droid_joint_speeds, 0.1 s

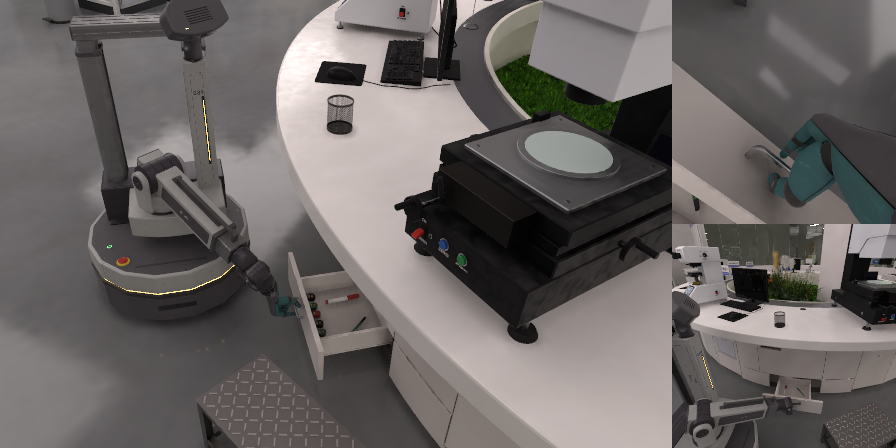R joints -35 70 50 25 -58 112, 468 413 151, -3 88 -47, 1 -47 -88, 10, tips 15 27 122, 15 68 123, 6 36 87, -8 31 78, -18 32 70. Torso joints 23. Camera 1891 139 1632, -77 22 -60, 25 97 4

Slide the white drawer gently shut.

[0.01, 0.00, -0.029, -0.03, 0.05, 0.13, 0.91, -0.005, 0.027, -0.002, 0.000, 0.000, 0.000, 0.000, 0.000, 0.000, 0.000, 0.000, 0.000, 0.000, 0.000, 0.000, 0.000]
